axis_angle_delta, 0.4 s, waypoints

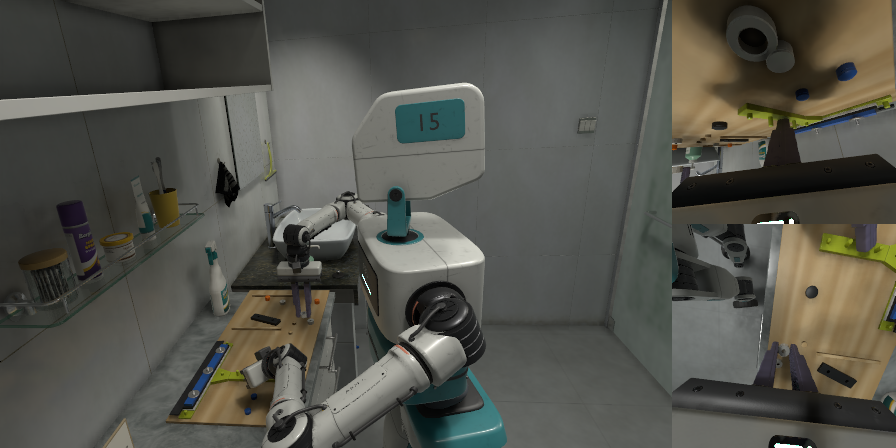R 291 -320 92, 1 0 -100, 97 -24 1, 21. L 457 -147 36, 48 -68 -56, 82 58 0, 0. Base. Camera 296 804 765, -11 -94 -33, -99 13 -7

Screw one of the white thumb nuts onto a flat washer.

right position: 5.9 4.4 1.9; rotation: -0.01 1.00 -0.09 0.4; gripper: 1.3
left position: 0.0 0.1 -0.7; rotation: 0.68 0.71 0.16 1.0
base: 0.0 0.0 0.0
